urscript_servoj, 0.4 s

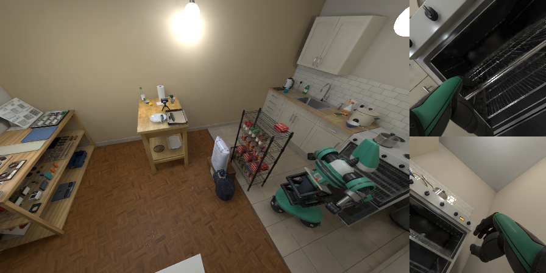R joints -15 14 -4 129 2 29 6, 491 -157 659, 94 25 -24, 23 6 97, 20, tips 15 30 124, 21 64 126, 4 65 126, -13 65 122, -28 67 109. L joints 40 35 -18 93 -14 -40 56, 730 336 542, 51 13 -85, -82 -23 -53, 96, tips 15 12 123, 21 -106 124, 4 -108 125, -13 -106 122, -28 -104 102. Torso joints 20. Base. Camera -1372 -791 1978, 8 77 -63, 100 -6 5
servoj([-0.2540, 0.2412, -0.0710, 2.2566, 0.0272, 0.5025, 0.1034]) # right
rq_move(202) # right
set_thumb([0.015, 0.030, 0.124]) # right
set_index([0.021, 0.064, 0.126]) # right
set_middle([0.004, 0.065, 0.126]) # right
set_ring([-0.013, 0.065, 0.122]) # right
set_little([-0.028, 0.067, 0.109]) # right
servoj([0.7066, 0.6054, -0.3195, 1.6233, -0.2441, -0.6925, 0.9773]) # left
rq_move(0) # left
set_thumb([0.015, 0.012, 0.123]) # left
set_index([0.021, -0.106, 0.124]) # left
set_middle([0.004, -0.108, 0.125]) # left
set_ring([-0.013, -0.106, 0.122]) # left
set_little([-0.028, -0.104, 0.102]) # left
set_torso([0.020])
set_base([0.000, 0.000, 0.0000])

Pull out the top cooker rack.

servoj([-0.2516, 0.2400, -0.0720, 2.2582, 0.0264, 0.4978, 0.1022]) # right
rq_move(201) # right
set_thumb([0.015, 0.029, 0.124]) # right
set_middle([0.004, 0.065, 0.125]) # right
set_ring([-0.013, 0.064, 0.122]) # right
servoj([0.4897, 0.6583, -0.2727, 1.8587, -0.2869, -0.7842, 1.0409]) # left
rq_move(17) # left
set_index([0.020, -0.099, 0.126]) # left
set_middle([0.004, -0.095, 0.127]) # left
set_ring([-0.013, -0.107, 0.122]) # left
set_base([0.000, 0.000, -0.0002])
